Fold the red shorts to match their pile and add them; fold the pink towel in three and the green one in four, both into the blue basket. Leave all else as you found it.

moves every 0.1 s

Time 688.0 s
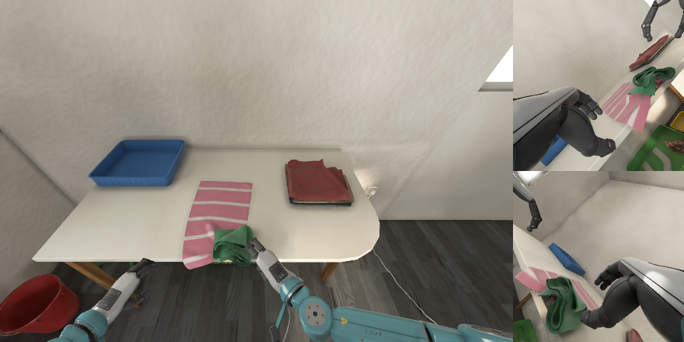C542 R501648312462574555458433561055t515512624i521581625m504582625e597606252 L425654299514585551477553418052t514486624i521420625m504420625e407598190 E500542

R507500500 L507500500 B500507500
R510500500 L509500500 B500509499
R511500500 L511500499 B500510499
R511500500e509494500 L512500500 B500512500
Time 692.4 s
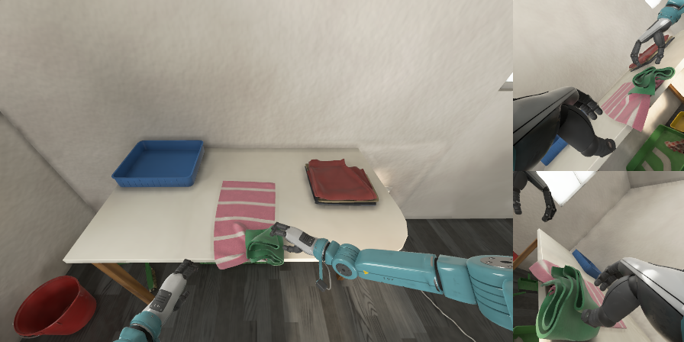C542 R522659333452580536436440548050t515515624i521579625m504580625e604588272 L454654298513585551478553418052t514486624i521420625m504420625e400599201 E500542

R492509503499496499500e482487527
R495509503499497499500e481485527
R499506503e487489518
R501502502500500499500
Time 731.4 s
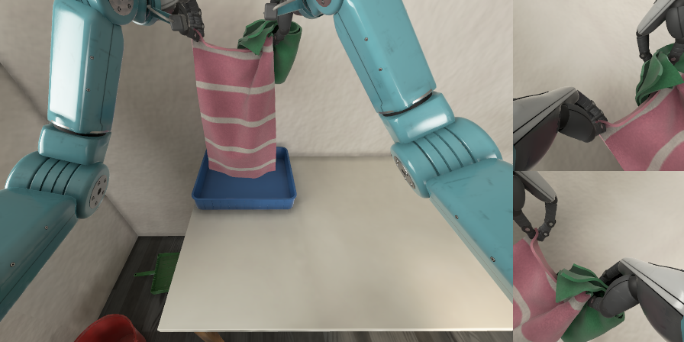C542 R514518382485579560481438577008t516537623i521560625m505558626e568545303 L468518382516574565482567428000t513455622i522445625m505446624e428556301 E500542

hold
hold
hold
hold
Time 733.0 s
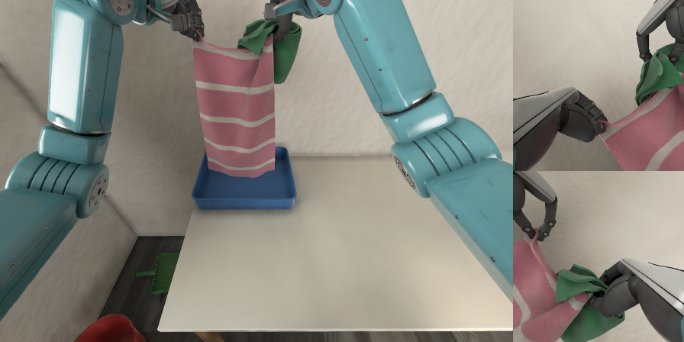C542 R514518382485579560481438577008t516537623i521560625m505558626e568545303 L468518382516574565482567428000t513455622i522445625m505446624e428556301 E500542

hold
hold
hold
hold
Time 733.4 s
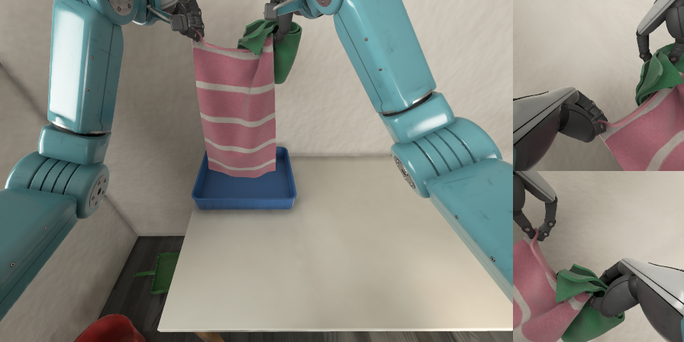C542 R514518382485579560481438577008t516537623i521560625m505558626e568545303 L468518382516574565482567428000t513455622i522445625m505446624e428556301 E500542

hold
hold
hold
hold
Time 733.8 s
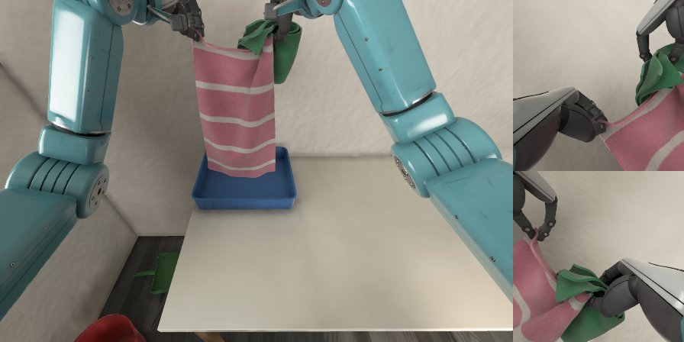C542 R514518382485579560481438577008t516537623i521560625m505558626e568545303 L468518382516574565482567428000t513455622i522445625m505446624e428556301 E500542

hold
hold
hold
hold
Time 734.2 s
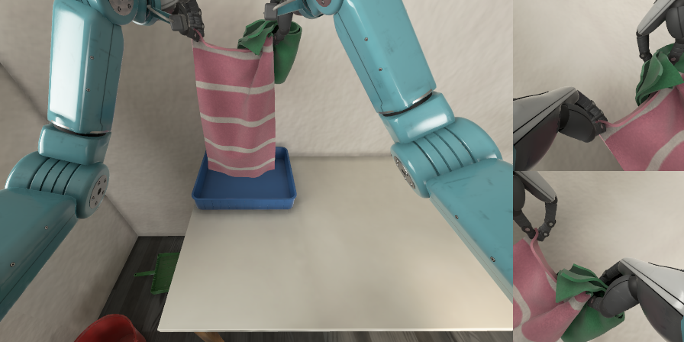C542 R514518382485579560481438577008t516537623i521560625m505558626e568545303 L468518382516574565482567428000t513455622i522445625m505446624e428556301 E500542

hold
hold
hold
hold
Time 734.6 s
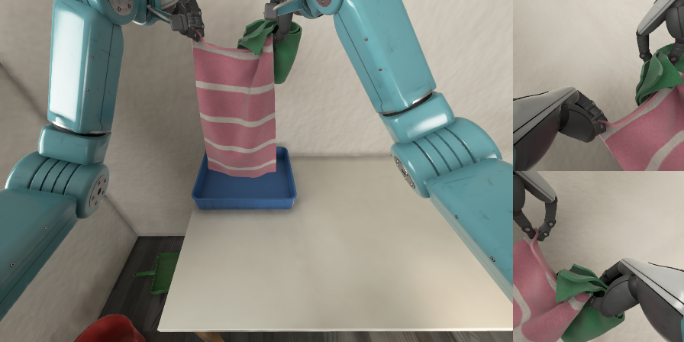C542 R514518382485579560481438577008t516537623i521560625m505558626e568545303 L468518382516574565482567428000t513455622i522445625m505446624e428556301 E500542

hold
R500501500 L500502500
R500507501e495511502 L500507501e502508502
R500516501e491523504 L500516501e504518504
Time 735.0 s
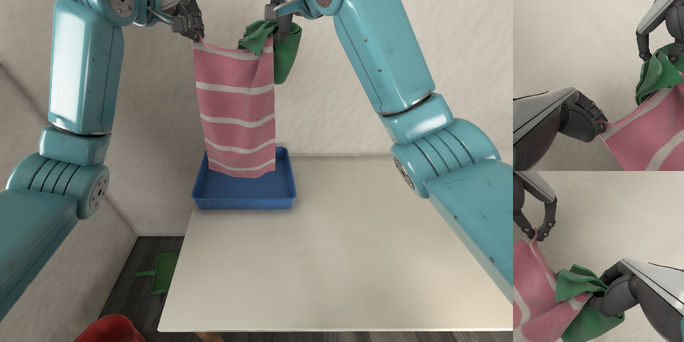C542 R514518382485579560481438576008t516537623i521560625m505558626e567546303 L468518382516574565482567428000t513455622i522445625m505446624e428557301 E500542

R500525502e490532505 L500524502e504526505
R500528502e492534505 L500528502e502529504
R500525501500500500500e494530505 L500525501e502527505
R500521500e495527505 L500521500500500500500e502524506
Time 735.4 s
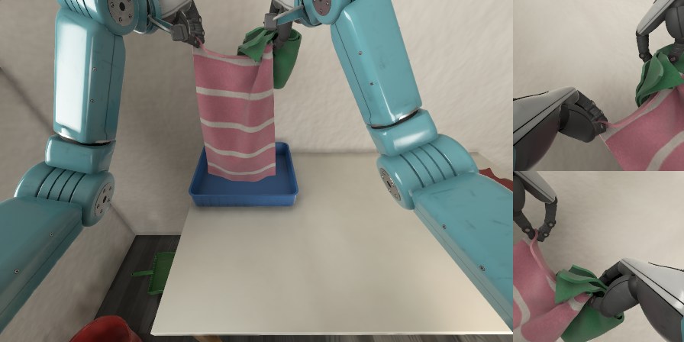C542 R514521380485579560481439577008t516537623i521560625m505558626e564551302 L468521380516575565482567428000t513455622i522445625m505446624e429560300 E500542

R500520499e494526506 L500520500e502523506
R500520499e494526506 L500520499e501523506
R500519499e494526506 L500519499e501523506
R500514499e493523506 L500515498e502520507
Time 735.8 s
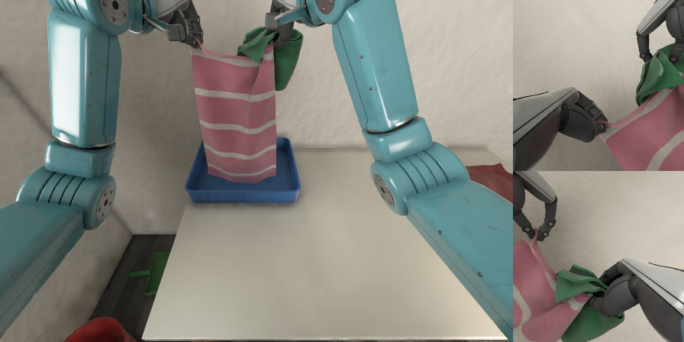C542 R514520376485579560481439577008t516537623i521560625m505558626e562554301 L468520376516575565482567428000t513455622i522445625m505446624e429561299 E500542

R500507498e492515506 L500507498e503513507
Re494506503 L500500498
R500498498
hold
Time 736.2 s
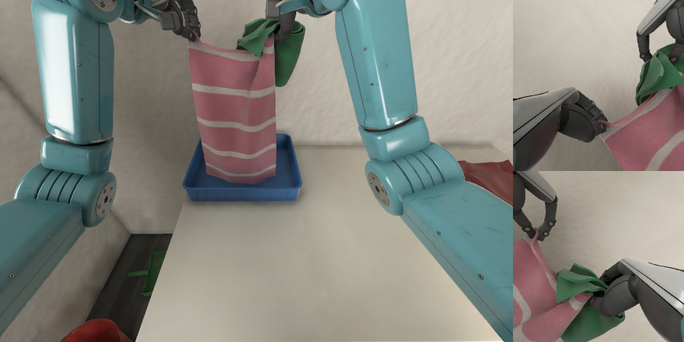C542 R514517374485579560481439577008t516537623i521560625m505558626e559553300 L468517373516574565482567428000t513455622i522445625m505446624e430559299 E500542

R500501500
hold
hold
hold
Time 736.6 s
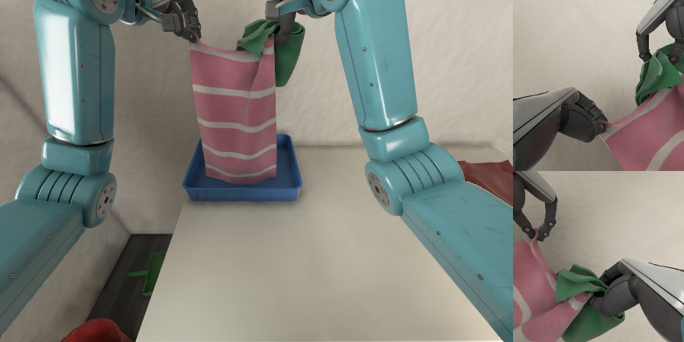C542 R514518374485579560481439577008t516537623i521560625m505558626e559553300 L468517374516575565482567428000t513455622i522445625m505446624e430560299 E500542

hold
hold
hold
hold
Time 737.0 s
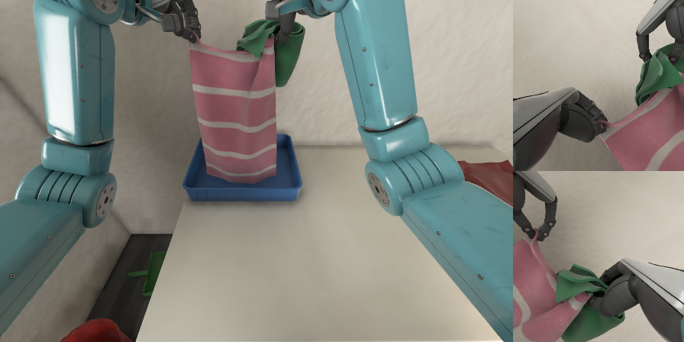C542 R514518374485579560481439577008t516537623i521560625m505558626e559553300 L468517374516575565482567428000t513455622i522445625m505446624e430560299 E500542

hold
hold
hold
hold
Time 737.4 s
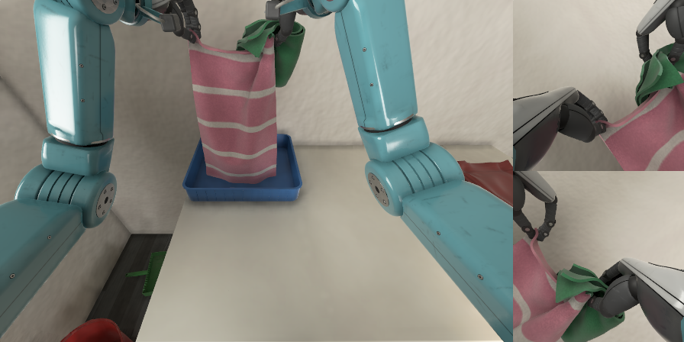C542 R514518374485579560481439577008t516537623i521560625m505558626e559553300 L468517374516575565482567428000t513455622i522445625m505446624e430560299 E500542

hold
hold
hold
hold
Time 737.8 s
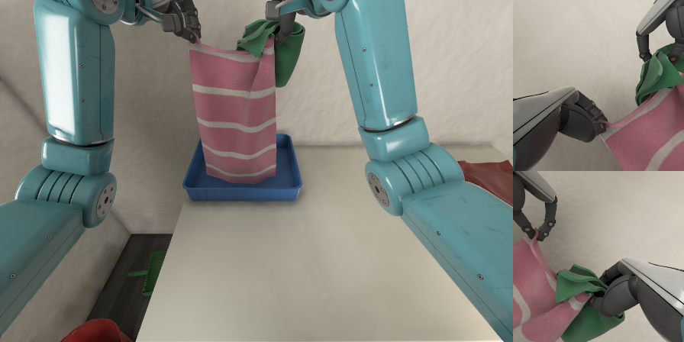C542 R514518374485579560481439577008t516537623i521560625m505558626e559553300 L468517374516575565482567428000t513455622i522445625m505446624e430560299 E500542

hold
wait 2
R500500512501500500500e506493501 L501500512e494493500
R500500524e512485502 L501500525501500500500e494488501
R502500529e511482502 L500501530e499488502
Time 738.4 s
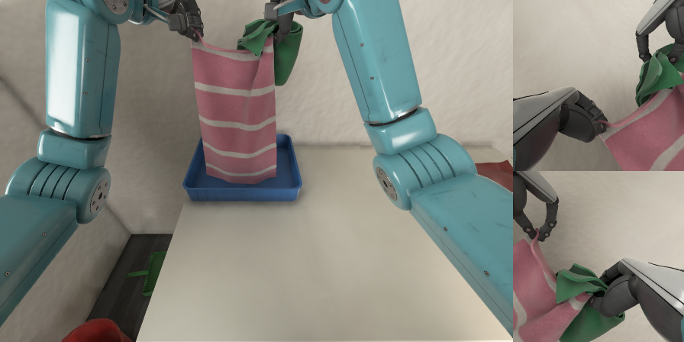C542 R514518380485579560481438576008t516537623i521560625m505558626e562550301 L469518380516574565482567428000t513455622i522445625m505446624e429557299 E500542

R502501528501500501500e503486501 L501501528e500488502
R502500527 L501499526e499485502
R501499526502500500500 L500499525e501485502
R501500524 L500500525501500499500e501486501
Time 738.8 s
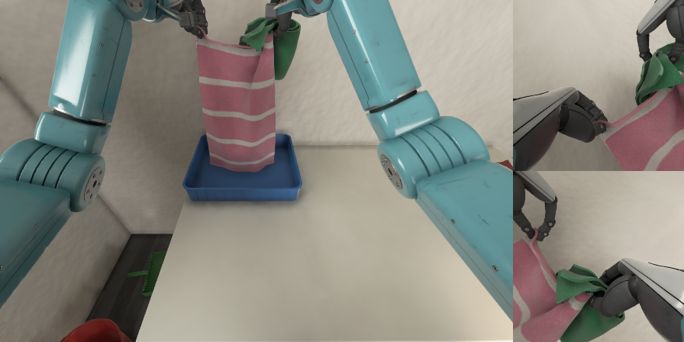C542 R515518391485578561481437575008t516537623i521560625m505558626e561544301 L469518391516574565482567428000t513455622i522445625m505446624e429551300 E500542

R500500523 L501500523e501485501
R500499521502500501500 L500500521e504486501
R501500520 L500500520501500500500e508487502
R501501518 L501500519
